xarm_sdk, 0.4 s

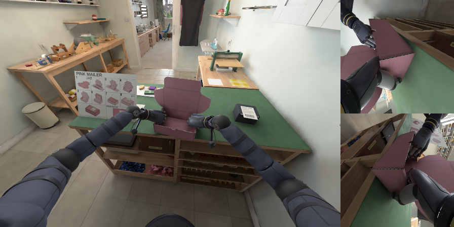R 608 -133 26, 58 -16 -80, 27 96 0, 19, tips 16 33 123, 20 68 125, 4 66 125, -12 63 121, -27 64 109. L 662 85 23, 73 -9 -67, 21 97 10, 4, tips 13 -37 123, 17 -56 124, 4 -56 123, -13 -55 121, -28 -57 109. Base. Head 2 42. Camera 132 3 549, 74 3 -67, 3 -100 0
right.set_servo_cartesian([607.8, -133.3, 25.6, 179.8, 37.0, 164.2])
right.set_gripper_position(171)
right.move_thumb(15.6, 32.8, 123.3)
right.move_index(20.4, 68.1, 125.4)
right.move_middle(4.1, 65.9, 125.3)
right.move_ring(-12.3, 63.2, 121.4)
right.move_little(-27.2, 64.1, 109.4)
left.set_servo_cartesian([661.9, 84.8, 23.3, 171.9, 47.1, 161.6])
left.set_gripper_position(32)
left.move_thumb(13.3, -37.2, 122.8)
left.move_index(16.7, -55.6, 123.7)
left.move_middle(4.0, -56.0, 123.3)
left.move_ring(-12.5, -54.6, 121.3)
left.move_little(-27.7, -57.0, 108.9)
base.move(0.0, 0.0, 0.0)
head.move(1.9, 42.0)

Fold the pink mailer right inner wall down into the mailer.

right.set_servo_cartesian([609.3, -134.0, 24.1, 180.0, 36.9, 164.1])
right.set_gripper_position(0)
right.move_thumb(17.8, 58.5, 112.8)
right.move_index(20.1, 51.2, 120.9)
right.move_middle(4.1, 53.9, 121.3)
right.move_ring(-12.3, 60.2, 120.4)
right.move_little(-27.2, 62.1, 109.4)
left.set_servo_cartesian([662.6, 85.8, 17.3, 172.3, 47.7, 161.5])
left.set_gripper_position(0)
left.move_thumb(18.8, -70.9, 104.6)
left.move_index(19.7, -37.7, 115.7)
left.move_middle(4.6, -52.5, 121.1)
left.move_ring(-11.9, -50.1, 119.6)
left.move_little(-27.6, -57.3, 108.9)
head.move(1.8, 42.0)
